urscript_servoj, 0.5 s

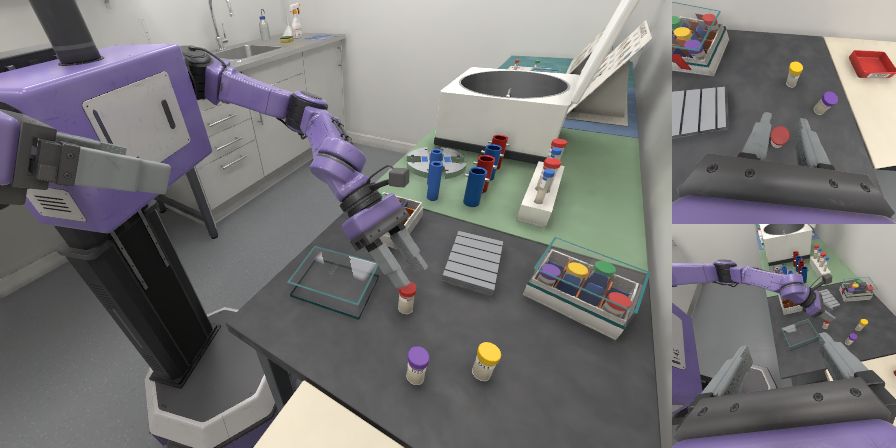R joints 143 108 74 136 105 89 -54, 350 -246 337, 36 74 -57, 91 -40 6, 94. L joints 68 12 104 82 20 65 24, 634 -98 93, 63 -40 -66, -54 -84 0, 36. Torso joints 715. Camera 643 -482 482, -25 76 -61, 96 26 -6
servoj([2.5033, 1.8859, 1.2957, 2.3653, 1.8241, 1.5594, -0.9512]) # right
rq_move(0) # right
servoj([1.1902, 0.2164, 1.8163, 1.4325, 0.3431, 1.1425, 0.4142]) # left
rq_move(157) # left
set_torso([0.715])

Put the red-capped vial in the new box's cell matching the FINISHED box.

servoj([1.1481, 0.2152, 1.8049, 1.4091, 0.3231, 1.0793, 0.4315]) # left
